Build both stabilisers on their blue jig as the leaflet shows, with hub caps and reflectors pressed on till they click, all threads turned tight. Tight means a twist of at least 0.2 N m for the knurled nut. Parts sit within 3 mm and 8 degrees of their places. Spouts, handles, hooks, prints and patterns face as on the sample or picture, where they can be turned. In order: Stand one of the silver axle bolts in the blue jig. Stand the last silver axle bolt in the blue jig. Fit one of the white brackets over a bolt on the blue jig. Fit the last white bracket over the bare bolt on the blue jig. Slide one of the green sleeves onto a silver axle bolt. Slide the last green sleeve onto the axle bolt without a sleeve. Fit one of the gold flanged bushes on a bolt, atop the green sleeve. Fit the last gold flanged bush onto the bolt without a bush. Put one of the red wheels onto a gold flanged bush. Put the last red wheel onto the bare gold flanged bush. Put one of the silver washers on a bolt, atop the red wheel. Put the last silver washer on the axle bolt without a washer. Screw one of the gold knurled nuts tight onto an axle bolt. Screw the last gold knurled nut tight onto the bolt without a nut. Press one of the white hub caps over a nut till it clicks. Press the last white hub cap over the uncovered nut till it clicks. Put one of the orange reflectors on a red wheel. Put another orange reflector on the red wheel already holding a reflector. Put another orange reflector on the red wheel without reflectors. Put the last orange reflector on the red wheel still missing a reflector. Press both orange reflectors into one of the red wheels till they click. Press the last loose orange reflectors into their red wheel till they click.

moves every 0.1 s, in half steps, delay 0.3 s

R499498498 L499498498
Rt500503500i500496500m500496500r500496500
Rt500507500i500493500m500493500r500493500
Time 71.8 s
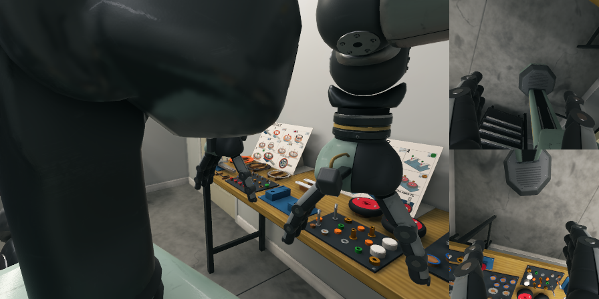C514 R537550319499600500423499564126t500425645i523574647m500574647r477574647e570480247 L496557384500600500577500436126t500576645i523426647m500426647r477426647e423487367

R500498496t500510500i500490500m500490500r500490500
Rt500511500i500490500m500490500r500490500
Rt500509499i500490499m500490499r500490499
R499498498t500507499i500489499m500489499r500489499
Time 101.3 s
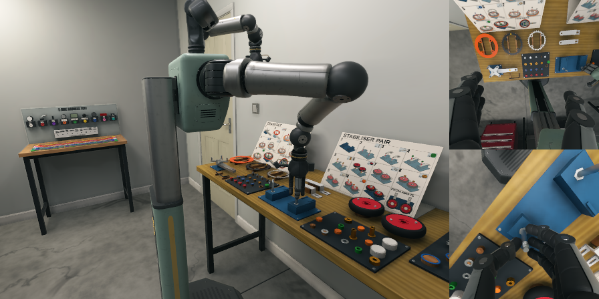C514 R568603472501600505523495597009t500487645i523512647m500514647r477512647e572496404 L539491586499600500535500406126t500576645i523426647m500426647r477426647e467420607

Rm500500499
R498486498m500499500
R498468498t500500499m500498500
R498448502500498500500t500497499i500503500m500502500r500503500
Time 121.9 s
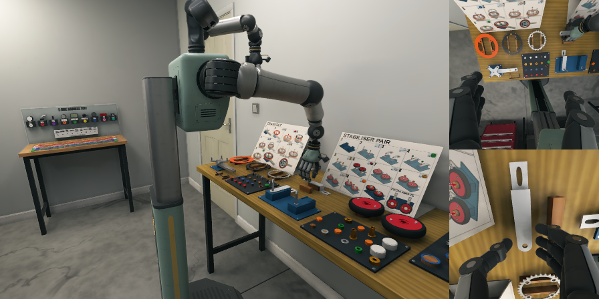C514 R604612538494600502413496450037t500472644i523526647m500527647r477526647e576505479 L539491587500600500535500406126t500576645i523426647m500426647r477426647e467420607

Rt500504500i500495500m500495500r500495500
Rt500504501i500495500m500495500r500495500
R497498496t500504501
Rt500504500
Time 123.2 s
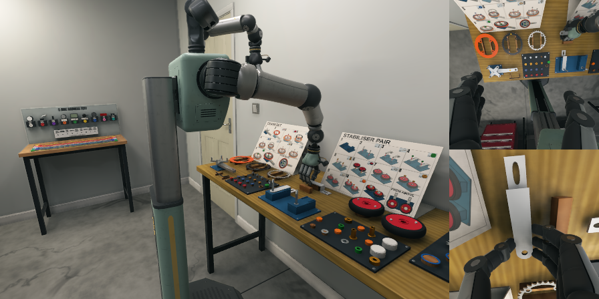C514 R604616538494600502413496450023t500478644i523519646m500519646r477518646e575508480 L539491587499600500535500406126t500576645i523426647m500426647r477426647e467420607

R498494498
R497484496
R497474496
R497468490502496500500
R489470481500490500500
R483472466500478500500e518470467
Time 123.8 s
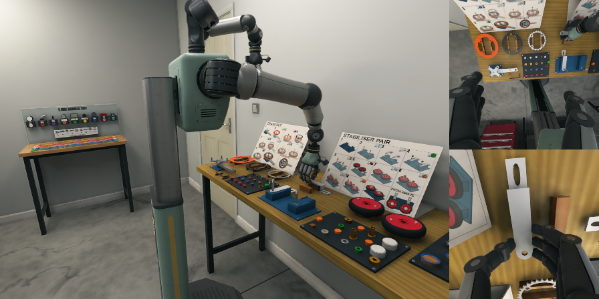C514 R604614538494600502413496450023t500479644i523519646m500519646r477518646e575507480 L539491587499600500535500406126t500576645i523426647m500426647r477426647e467420607

R477478455500468500500
R474482447500464500500
R472482445500464500500
R472482445500464500500
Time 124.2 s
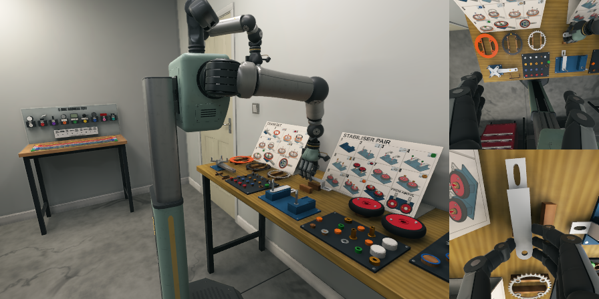C514 R602609534494600502420496440023t500479644i523519646m500519646r477518646e578502473 L539491587499600500535500406126t500576645i523426647m500426647r477426647e467420607

R472482447498464500500
R473482449498464500500
R473482449500464500500
R473484449500464500500
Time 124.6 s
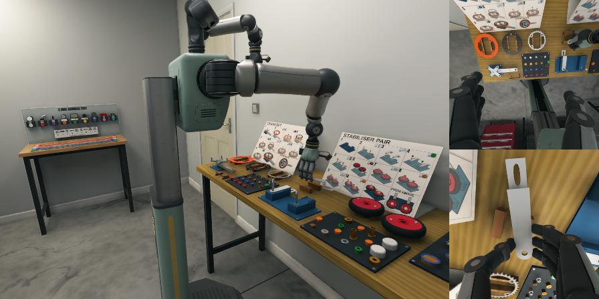C514 R596605522494600500439497421023t500479644i523519646m500519646r477518646e582496461 L539491586499600500535500406126t500576645i523426647m500426647r477426647e467420607

R472482447500464500500
R472482447500464500500
R473482449500464500500
R473484449498464500500e499474466
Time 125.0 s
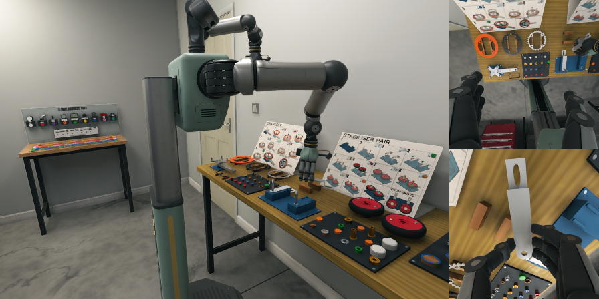C514 R591602511494600499463496407023t500479644i523519646m500519646r477518646e583491451 L539491586499600500535500406126t500576645i523426647m500426647r477426647e467420607

R473482449498464500500e497474466
R473482449500464500500e495476464
R472482447500464500500
R473482449500464500500
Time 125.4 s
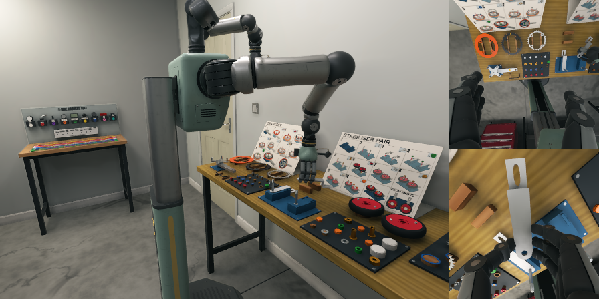C514 R585598500495600497490496401023t500479644i523519647m500519646r477518646e583485442 L539490586499600500535500406126t500576645i523426647m500426647r477426647e467420607

R473484449500464500500e492496457
R475484449500464498500e490506447
R472484447498464498500
R473486451498466500500
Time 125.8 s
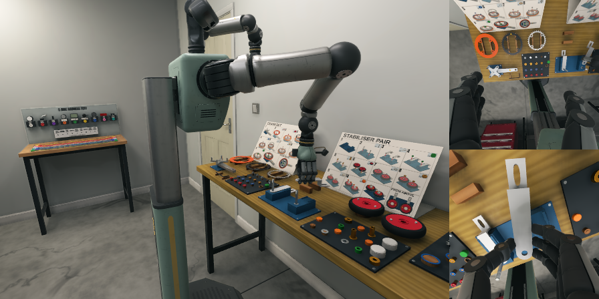C514 R579595489495600496518497402023t500479644i523519647m500519646r477518646e582480433 L539491586499600500535500406126t500576645i523426647m500426647r477426647e467420607

R476490457500468500500
R484506472500480500500
R492520487500490500500e499524492
R497520496e501530494
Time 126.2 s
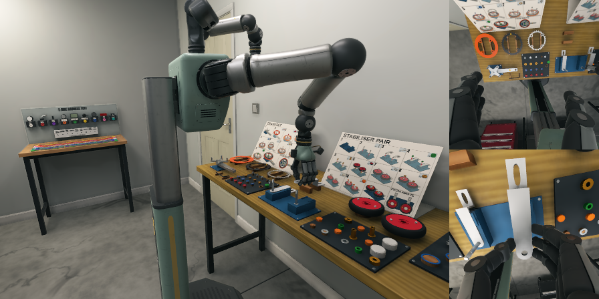C514 R574592478497600494543496410023t500479644i523519647m500519646r477518646e579480422 L539491586499600500535500406126t500576645i523426647m500426647r477426647e467420607

R498508498e499522496
R498500498500500498500
hold
hold
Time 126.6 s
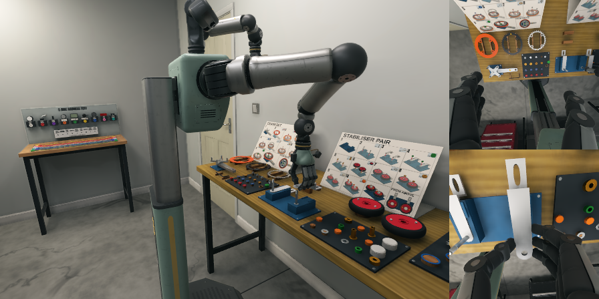C514 R573595476497600494550496413023t500479644i523519647m500519646r477518646e579483418 L539490586499600500535500406126t500576645i523426647m500426647r477426647e467420607

R498498500
hold
hold
hold
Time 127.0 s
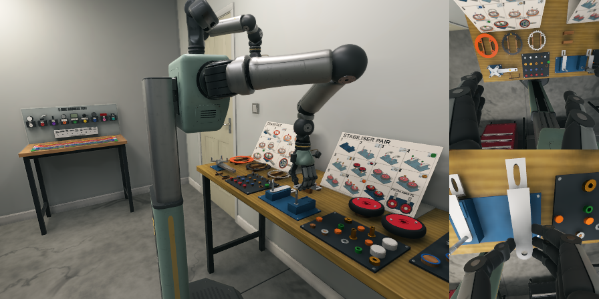C514 R573595475498600494550496413023t500479644i523519647m500519646r477518646e578484418 L539490586499600500535500406126t500576645i523426647m500426647r477426647e467421607

R498498500
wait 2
R496502501
R496508501498502500500
R498508498
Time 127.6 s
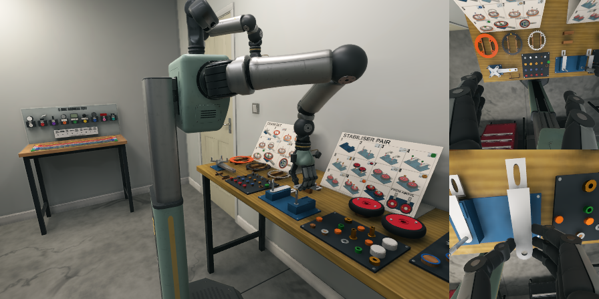C514 R573596476498600494550496413023t500479644i523519647m500519646r477518646e578484418 L539491586499600500535500406126t500576645i523426647m500426647r477426647e467421607

R498508498
R498508500
R498510500
R498510498498500500500
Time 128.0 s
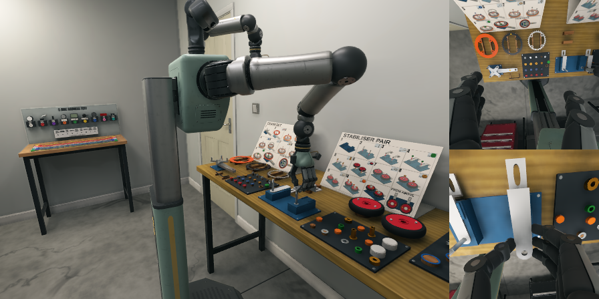C514 R573597475497600493549495413023t500479644i523519647m500519646r477518646e579485419 L539491586499600500535500406126t500576645i523426647m500426647r477426647e467421607

R498512498
R498518500
R500526500498500502500
R500528500499500504500
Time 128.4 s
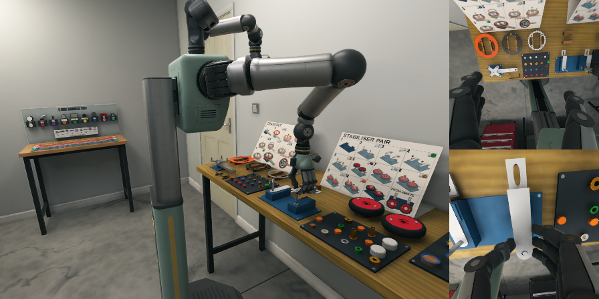C514 R572600475497600492549494413023t500479644i523519647m500519646r477518646e579487420 L539491586499600500535500406126t500576645i523426647m500426647r477426647e467421607

R498528500499500504500
R498524500498500502500
R498520500498500502500
R498512500
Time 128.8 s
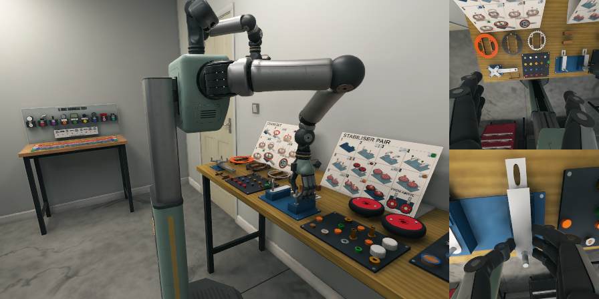C514 R573606475494599491549495413023t500479644i523519647m500519646r477518646e580490422 L539491586499600500535500406126t500576645i523426647m500426647r477426647e467421607

R498508498
hold
R498500500500500500500i500490497m500490496
hold
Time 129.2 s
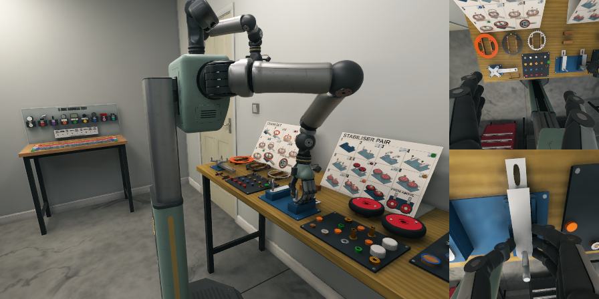C514 R573610475493599489549494413023t500479644i523519646m500519646r477518646e581493424 L539491586499600500535500406126t500576645i523426647m500426647r477426647e467421607

hold
Rm500489496
R498502500t500509497i500495498m500495498r500495498
Rt500501500i500499500m500500501r500499500
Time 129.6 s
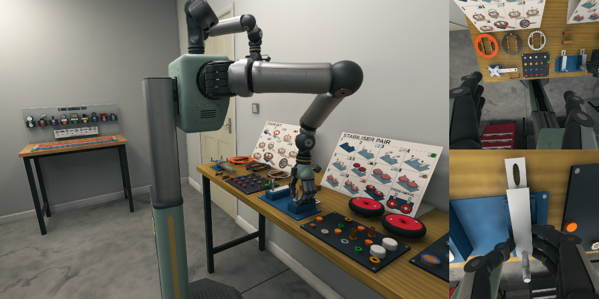C514 R573610475493599489549494413023t500479644i523518646m500519646r477518646e581494425 L539491586499600500535500406126t500576645i523426647m500426647r477426647e467421607

R498502500t500499500i500501500m500501500r500501500
Rm500501500r500501500
Rt500500499i500502501r500501500
Rt500499500i500502501m500501500r500501500
Rt500496500i500507501m500505500r500505500
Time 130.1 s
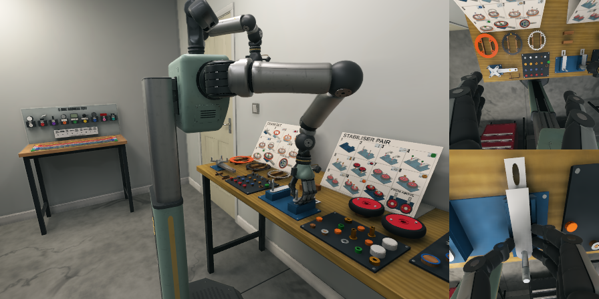C514 R573610475493599489549494413025t500477645i523519646m500520647r477519646e581494425 L539491586499600500535500406126t500576645i523426647m500426647r477426647e467421607

Rt500494500i500510501m500506500r500507500
Ri500511501
Rt500498500i500511501
R499502496i500509501
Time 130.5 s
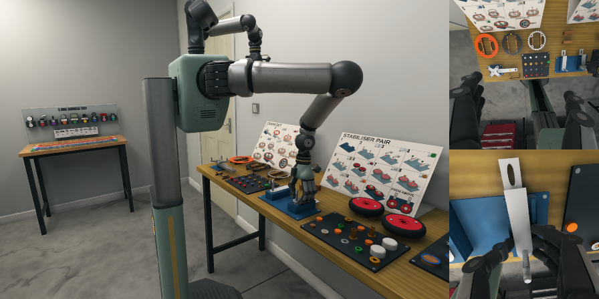C514 R572611475493599489549494413028t500475644i523519646m500521647r477521647e581494425 L539491586499600500535500406126t500576645i523426647m500426647r477426647e467421607

R503500490i500504501m500501500
R506498487i500498500
R503498492i500496500
hold
